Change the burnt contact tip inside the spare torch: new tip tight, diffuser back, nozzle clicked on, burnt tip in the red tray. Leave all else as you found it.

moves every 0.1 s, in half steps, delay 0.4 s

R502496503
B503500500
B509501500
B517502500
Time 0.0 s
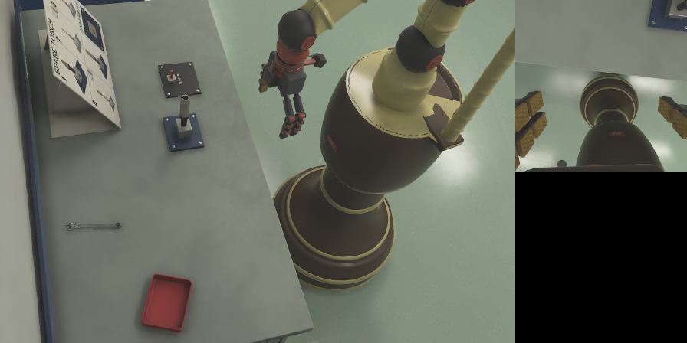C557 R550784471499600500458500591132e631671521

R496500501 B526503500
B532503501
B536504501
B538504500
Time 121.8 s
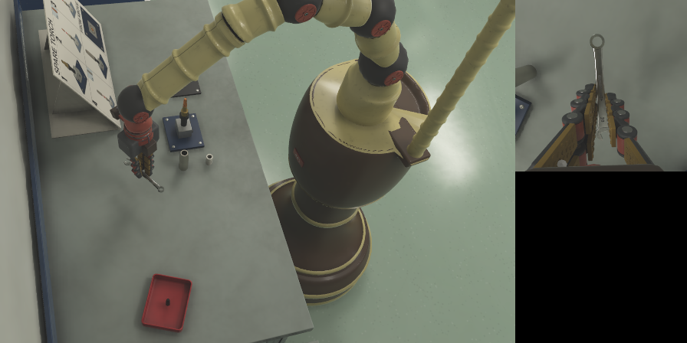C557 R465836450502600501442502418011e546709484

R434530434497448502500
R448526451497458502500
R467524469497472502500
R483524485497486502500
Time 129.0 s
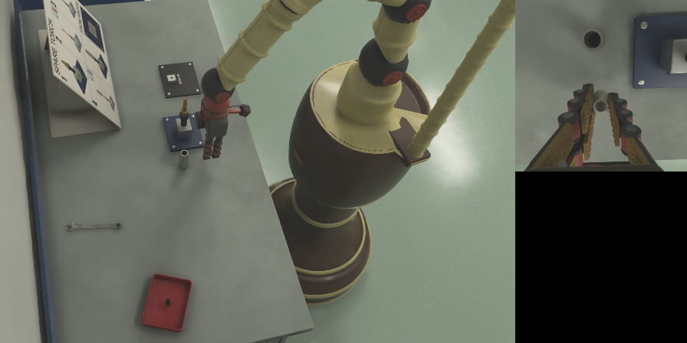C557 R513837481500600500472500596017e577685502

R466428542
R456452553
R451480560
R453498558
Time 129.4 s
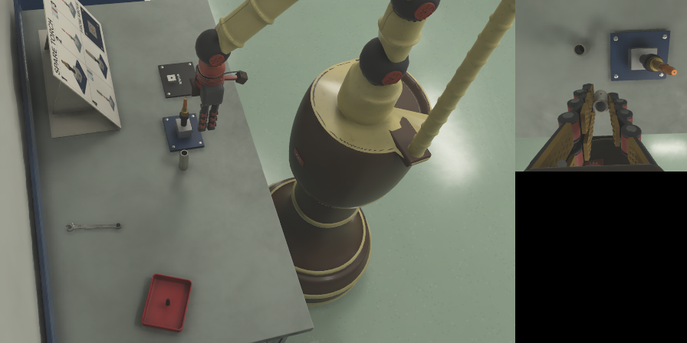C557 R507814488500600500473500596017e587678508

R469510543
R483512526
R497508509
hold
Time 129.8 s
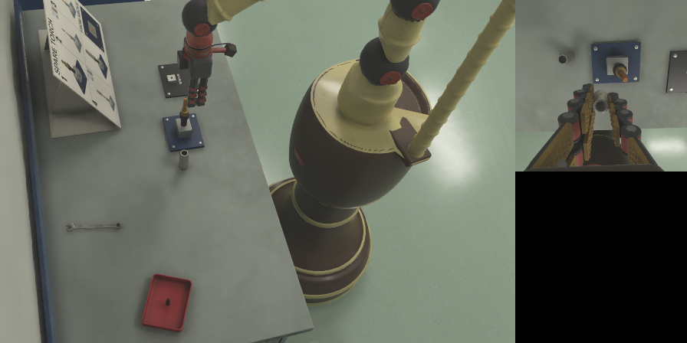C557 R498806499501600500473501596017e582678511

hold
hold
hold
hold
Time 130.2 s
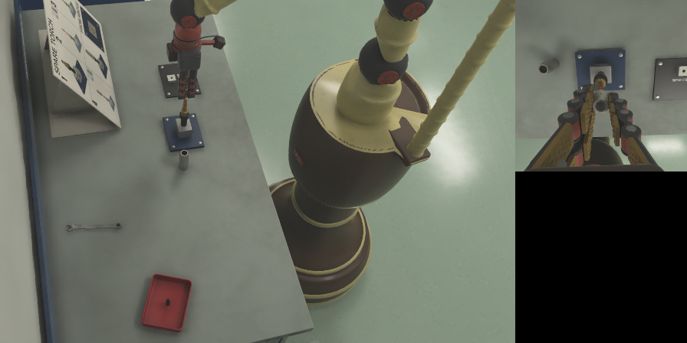C557 R494808503501600500473500596017e580679512

R503518501
R504538502
R504540502
R503530501
R503524501
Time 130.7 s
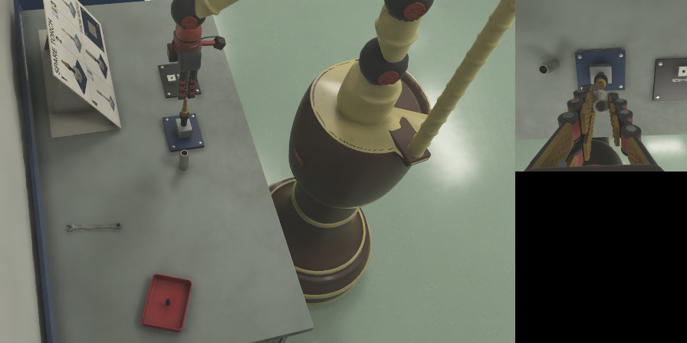C557 R494808503500600500473500596017e579680512

R503522501
R503522501
R503522501498500501500
R503522501
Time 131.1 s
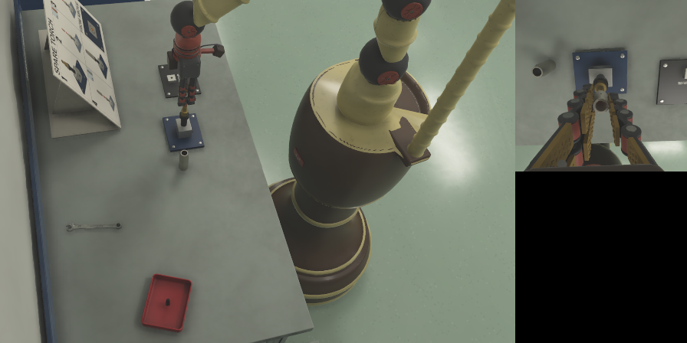C557 R494817503501600500473500596017e575682511

R501520502500500500519
R501512502
R500504500
hold
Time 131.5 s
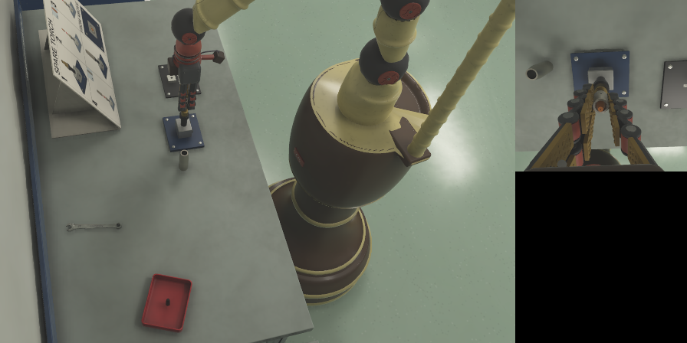C557 R494822503500600500473500596017e573684511

R503498501
hold
hold
hold
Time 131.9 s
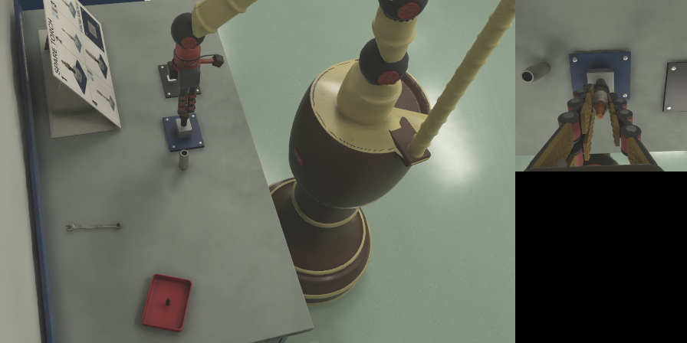C557 R494825503500600500473500596021e571685511

hold
hold
R502470499
R502444499
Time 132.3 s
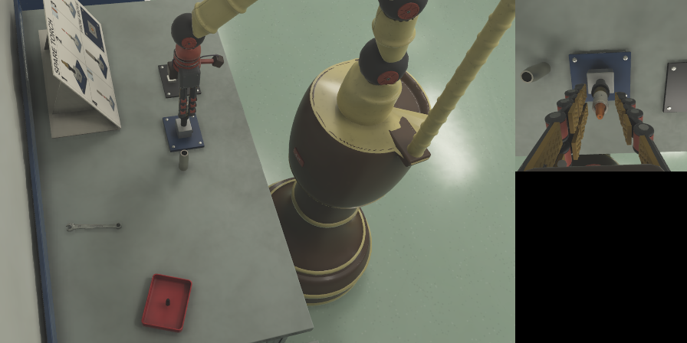C557 R494825503500600500473500596036e572685511

R503428498
R504434492500500500514
R503448472
R504466452
R504486435
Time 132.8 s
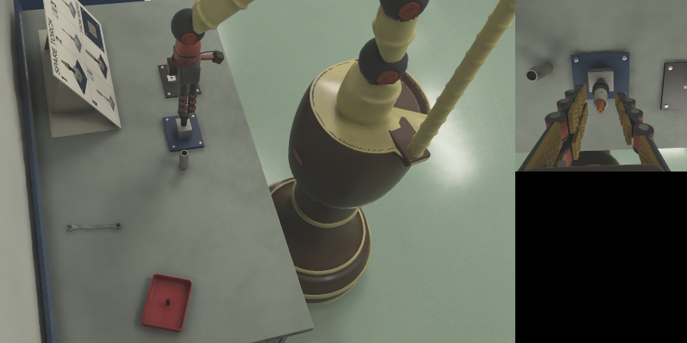C557 R494817503500600500473500596036e577682511

R504502427
R506526431
R506546438
R505566446
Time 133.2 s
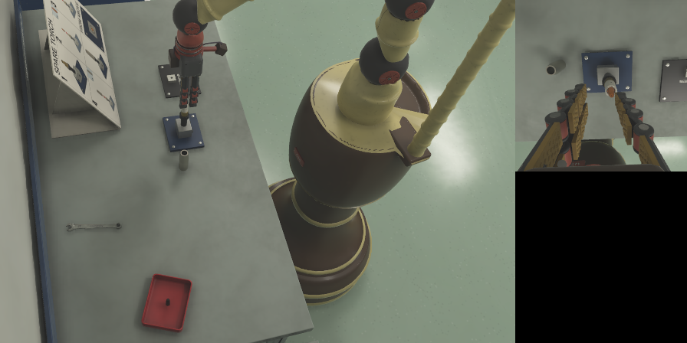C557 R495808496500600500473500596039e580679509

R505572453
R505562465
R504542478
R505520489
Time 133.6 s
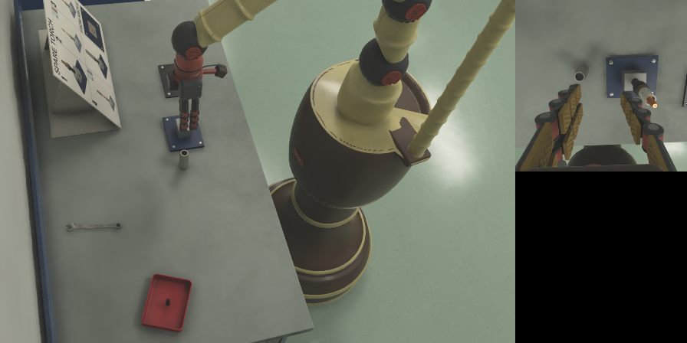C557 R496815481500600501473500596050e575683502

R503504498
hold
hold
R501522504
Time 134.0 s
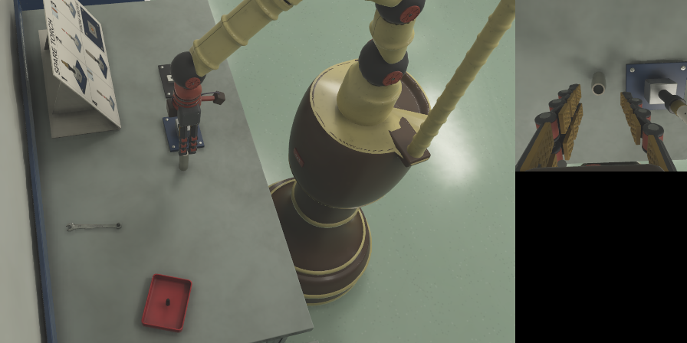C557 R496828474501600500473500596050e570688498

R501544504
R502552503
R501544502
R503542501
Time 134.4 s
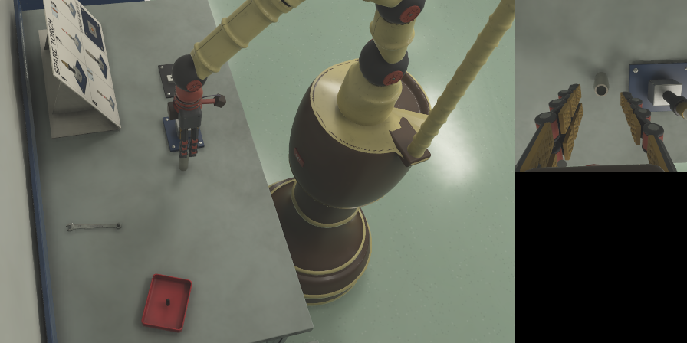C557 R496828474500600500473500596050e569688498

R503540501
R503540501
R502536503
R501518502
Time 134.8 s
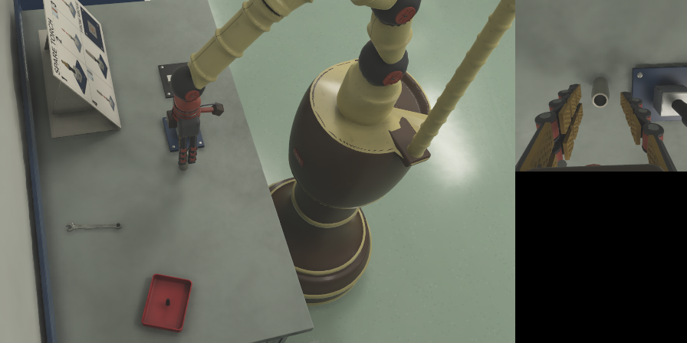C557 R496839474500600500473500596050e563693497

hold
hold
R502498503500500500460
R501498502500500500460
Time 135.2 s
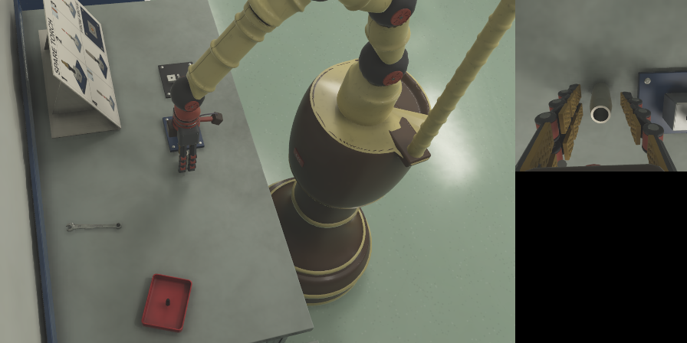C557 R496848474500600500473500596050e559697495

R501498502500500500460
hold
R501496502500500500460
R501496502500500500463
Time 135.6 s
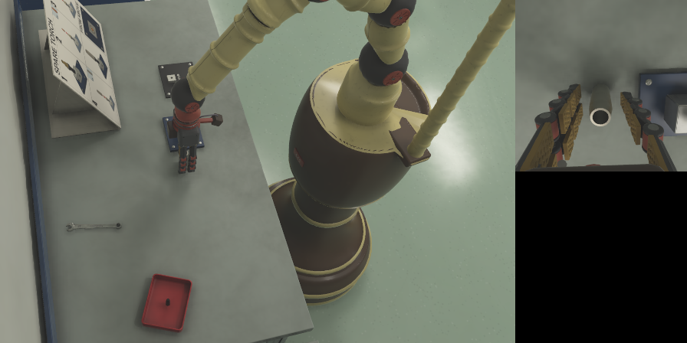C557 R497848474500600500473500596050e559697495

hold
hold
hold
hold
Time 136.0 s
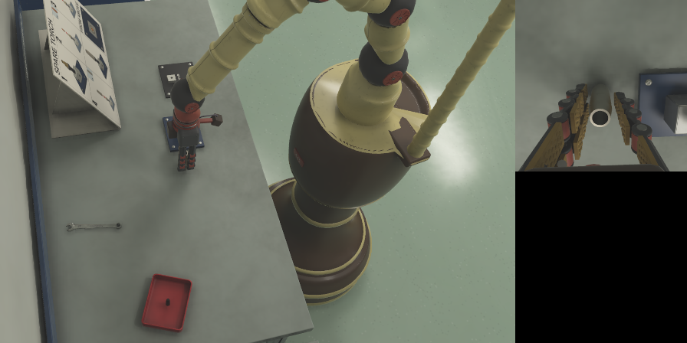C557 R496848474500600500473500596025e559697495

hold
hold
R502468503
R502434506
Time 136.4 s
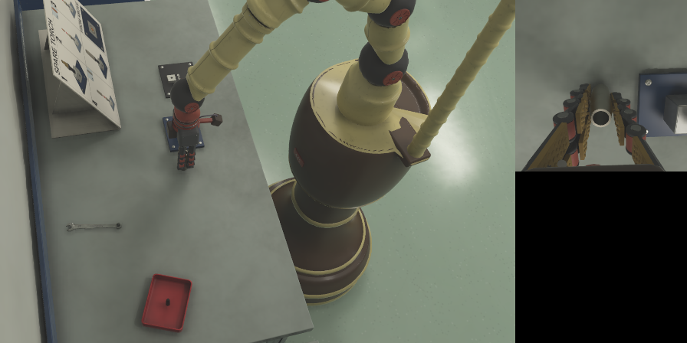C557 R496848474500600500473500596024e559697495

R500402517
R500386529
R497376536
R498378537
R497390536
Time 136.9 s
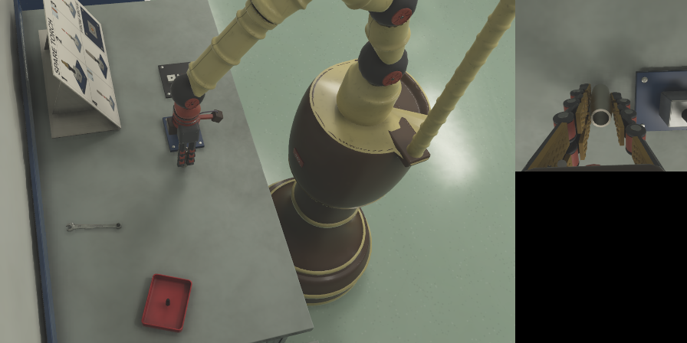C557 R496839475500600500473500596024e566691498

R496406537
R495430549
R496452565
R498478576
